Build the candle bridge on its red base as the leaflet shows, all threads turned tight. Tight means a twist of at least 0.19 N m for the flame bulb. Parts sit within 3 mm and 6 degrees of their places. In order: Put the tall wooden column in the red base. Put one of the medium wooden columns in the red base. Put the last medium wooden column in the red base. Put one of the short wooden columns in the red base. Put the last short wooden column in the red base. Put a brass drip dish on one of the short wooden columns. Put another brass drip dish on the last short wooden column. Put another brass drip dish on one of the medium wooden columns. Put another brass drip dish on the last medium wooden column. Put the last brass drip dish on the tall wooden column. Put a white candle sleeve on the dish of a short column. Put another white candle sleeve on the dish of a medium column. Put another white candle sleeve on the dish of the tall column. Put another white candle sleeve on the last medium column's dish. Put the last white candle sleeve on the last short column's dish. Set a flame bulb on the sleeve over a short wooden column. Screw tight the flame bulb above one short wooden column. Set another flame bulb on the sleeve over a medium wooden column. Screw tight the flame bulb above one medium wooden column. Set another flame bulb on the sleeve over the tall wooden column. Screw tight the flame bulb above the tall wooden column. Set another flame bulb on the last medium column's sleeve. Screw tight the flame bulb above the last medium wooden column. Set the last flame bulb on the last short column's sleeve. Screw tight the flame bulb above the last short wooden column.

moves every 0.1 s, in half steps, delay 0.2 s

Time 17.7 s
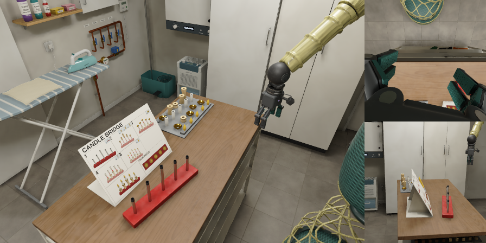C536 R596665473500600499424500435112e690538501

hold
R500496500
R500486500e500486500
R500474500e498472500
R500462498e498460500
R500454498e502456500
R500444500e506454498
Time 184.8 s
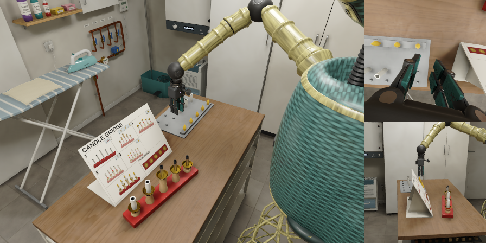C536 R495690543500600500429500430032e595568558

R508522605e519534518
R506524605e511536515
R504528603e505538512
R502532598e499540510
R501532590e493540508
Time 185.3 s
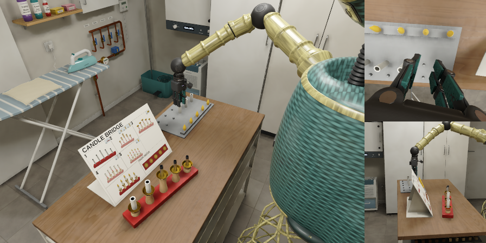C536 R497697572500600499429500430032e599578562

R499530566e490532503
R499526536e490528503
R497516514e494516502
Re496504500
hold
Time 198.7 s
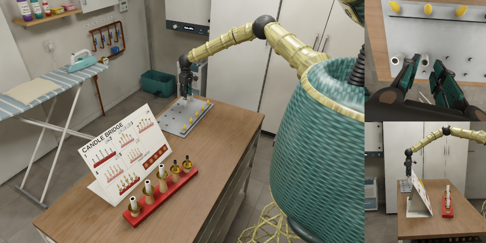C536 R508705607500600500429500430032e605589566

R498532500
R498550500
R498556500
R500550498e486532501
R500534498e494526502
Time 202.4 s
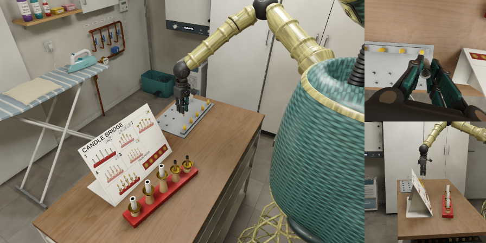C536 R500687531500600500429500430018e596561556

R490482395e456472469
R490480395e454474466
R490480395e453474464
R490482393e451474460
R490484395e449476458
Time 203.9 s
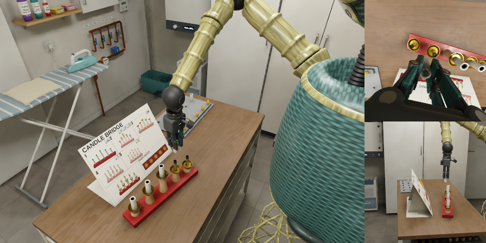C536 R492676448501600501429501430018e554544518

Re494504498
hold
hold
R500500498
R498508500
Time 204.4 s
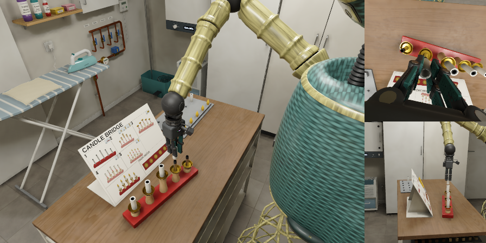C536 R492678444500600500429500430018e551545515

R498520502498500500500
R498524502
R498522502498500500500
R500522500
R500528500e488520501
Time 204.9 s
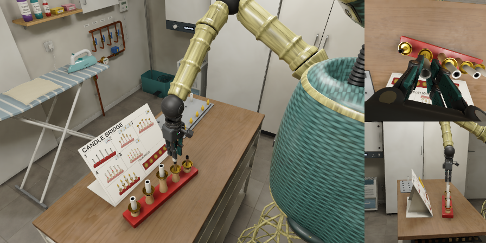C536 R491682444501600499429500430018e549547516

R500540500e482528501
R500556500e474532494
R500556500e475530490
R500544498
R500524498
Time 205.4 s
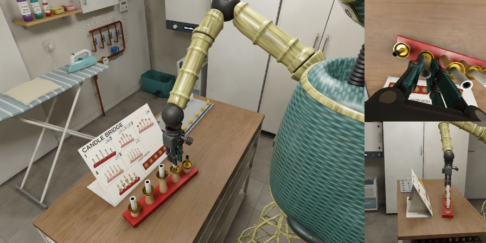C536 R491694445501600499429500430018e543555515

R502510500
hold
hold
hold
R500500500500500500514
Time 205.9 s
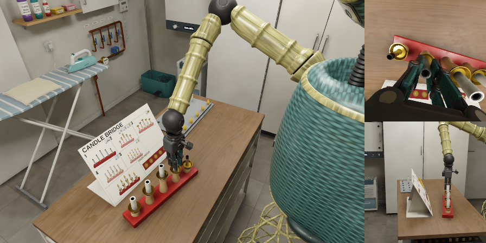C536 R491698445501600499429500430018e542556514

hold
hold
R500500498
R500488498
R500468498
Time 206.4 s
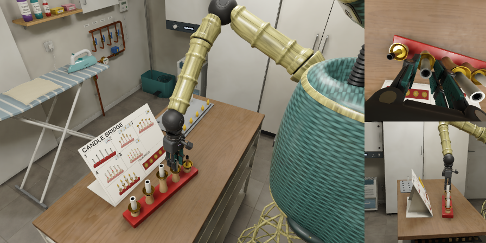C536 R491698445501600499429500430032e542556514

R500448502e523472510
R501436508e533468519
R504440530e544470529
R509456565e557480547
R513474591e565492561
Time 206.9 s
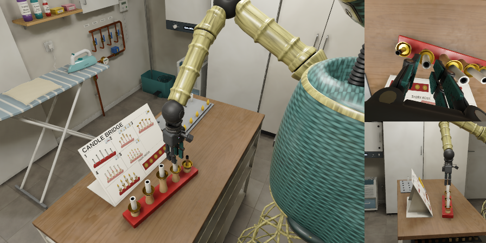C536 R492685447501600499429499430032e550549518

R516488606e567502565
R515496612502500500500e567508565
R515502612e565512561
R516506610e566514557
R516508610e564516553
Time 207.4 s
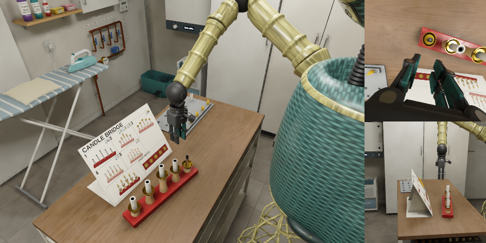C536 R496681475500600499429499430032e568549535

R516508610e562518549
R516508610e561518545
R516510610e559520543
R516510608e557522539
R516510610e555524536
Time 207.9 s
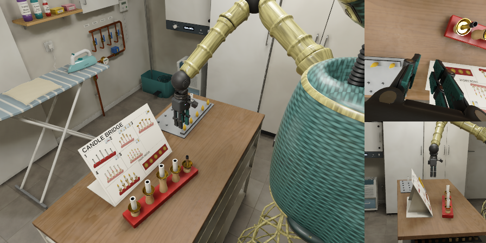C536 R500684504500600499429499430032e586554548

R516510610502500500500e554524532
R516512610e550524530
R516514608e548526528
R514512607e540526523
R514512609e538526521
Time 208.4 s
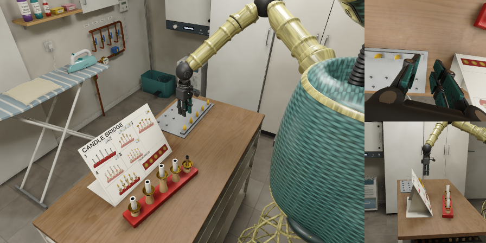C536 R505687534500600499429499430032e601561557

R516512608e536528521
R516514608e535528519
R516514608e529530516
R514514607e523532516
R514514607e519530514
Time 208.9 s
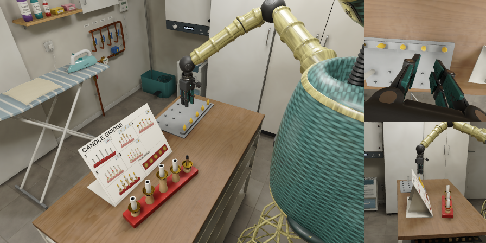C536 R510691564500600499429499430032e611569563

R516516608e513528511
R516516608e509532511
R514516607e503536510
R514518605e497534508
R514520605e491538507
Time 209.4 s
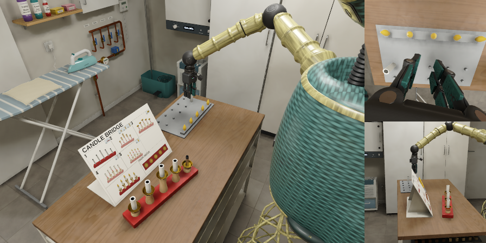C536 R514695594500600499429499430032e615579566

R512522603e485542507
R512526597e482542505
R512528579e482538503
R506528551e486532501
R500520524e488522501
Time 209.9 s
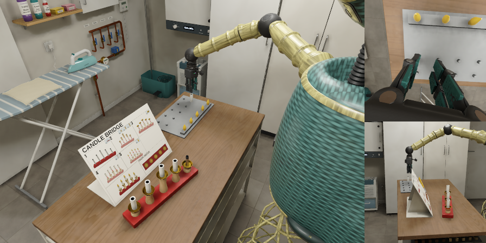C536 R518702620500600499429499430032e611590568

R500508506
hold
R500498496502500498500
hold
R498500498
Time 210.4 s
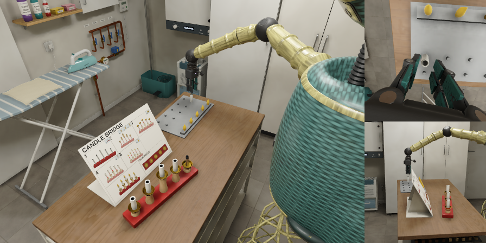C536 R519705624500600500429500430032e609592568

R498508500
R498522500
R498540500
R498554500
R498554500
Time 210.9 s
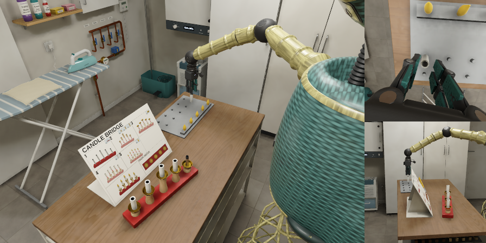C536 R518710624501600500429500430032e607595567

R500542498e494528500
R500524498
hold
R498500498
hold
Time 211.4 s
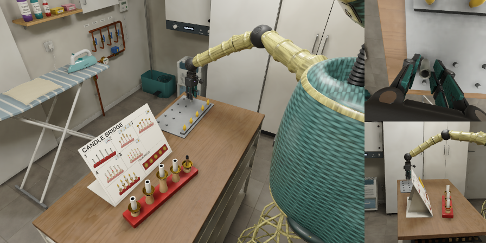C536 R518720624501600500429500430032e604601567

hold
R500498498500500502468
hold
R500498498500500500500
hold
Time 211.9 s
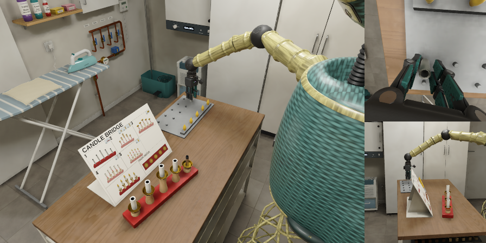C536 R518720624500600500429500430018e605601567

hold
R500498498
R500486498
R500468498
R499450490
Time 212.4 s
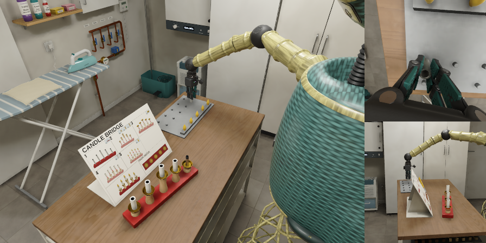C536 R518719624500600500429500430017e605601567

R498436478
R498436454e530450500
R496446425e534452501
R495458405
R492466397
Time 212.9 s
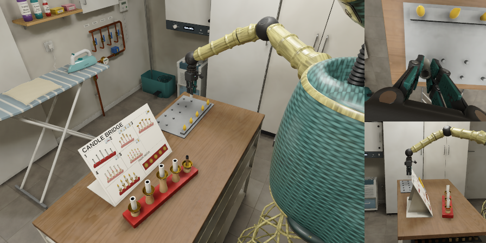C536 R518705615500600500429500430017e612589568

R492470395e515456493
R492474393e512466495
R494478393e509464493
R492480393e501462490
R492480391e495468490
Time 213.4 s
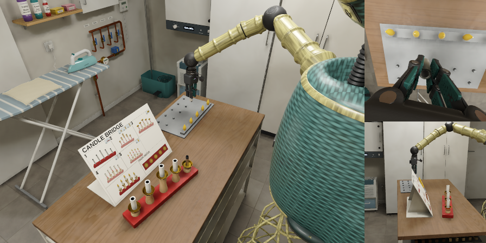C536 R515697587500600501429500430017e616577566

R492480391e491470489
R492482391e487470489
R492484393e481470486
R490484393e477470484
R490484391e473470484
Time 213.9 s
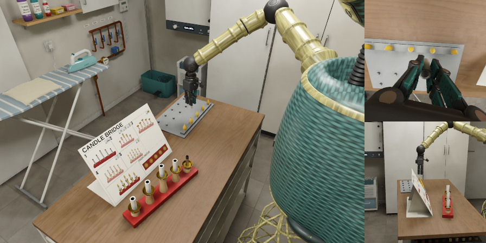C536 R513692558500600500429500430017e613568563

R492482393e469470482
R492484393e467472481
R492486391e462474479
R492486393e456472475
R492486393e454472472
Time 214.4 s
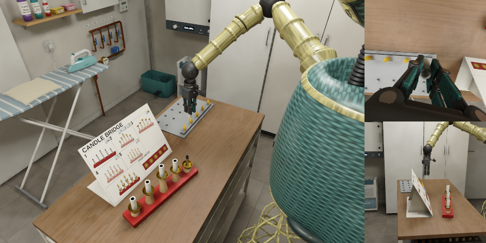C536 R511688529500600500429500430017e603560557

R492486391e450474470
R492486391e446474468
R492488393e445476464
R490488393e443478461
R492490393e441480459
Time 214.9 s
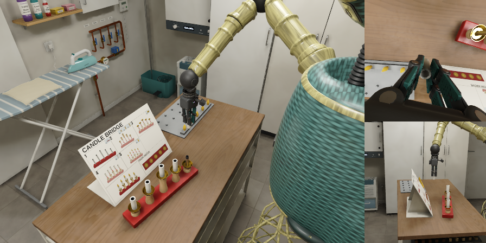C536 R509685500501600500429501430017e589552548

R492490391e437480455
R492494391e436484451
R492496395500500502500e436486449
R494502399e436490447
R494508417e445496456
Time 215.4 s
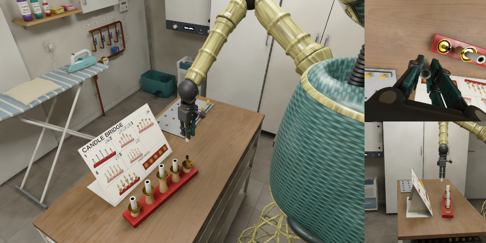C536 R506683472500600501429501430017e571547535

R496516444498500500500
R498514472
R501508492
hold
hold
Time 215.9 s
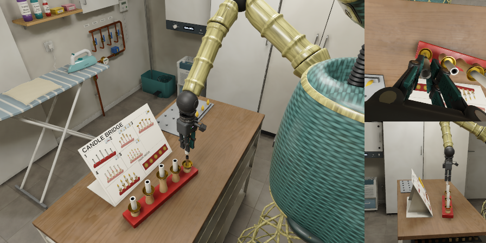C536 R505685458500600500429500430017e561547527

hold
hold
hold
R500500502
hold
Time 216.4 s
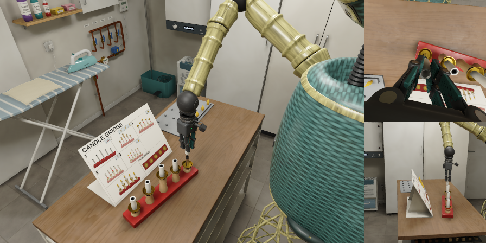C536 R505685459500600500429500430017e561547528

hold
hold
R498514498
R498526498
R498528498
R498522500
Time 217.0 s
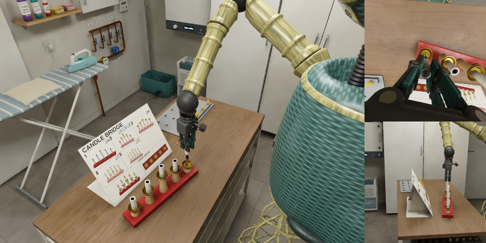C536 R505687459500600500429500430017e559549527

R500524500e488518503
R502532500e484524503
R500548500e476530496
R500558500e471536492
R500552498
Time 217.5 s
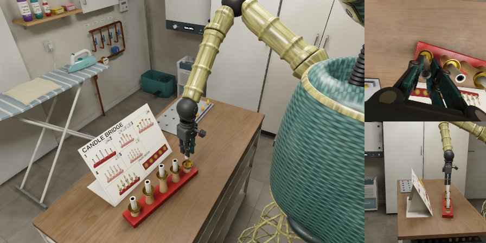C536 R505695459500600500429500430017e555554527

R500534498500500500500
R502518500
hold
hold
R500502500500500500515
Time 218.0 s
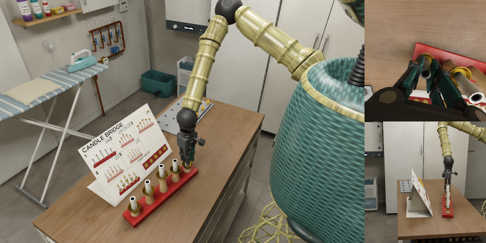C536 R505705459501600500429500430017e550559526

hold
hold
hold
R498494498
R498478498
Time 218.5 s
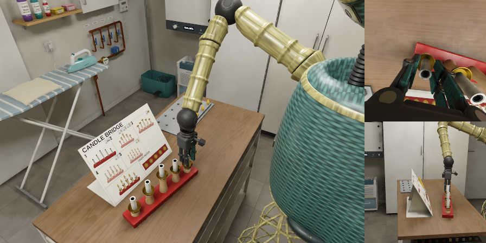C536 R505706459500600500429500430033e550559526

R500458500e521474508
R502436506500498500500e537464513
R501428514500492500500e547460520
R499440542500474500500e557476537
R496462572500456498500e566498555
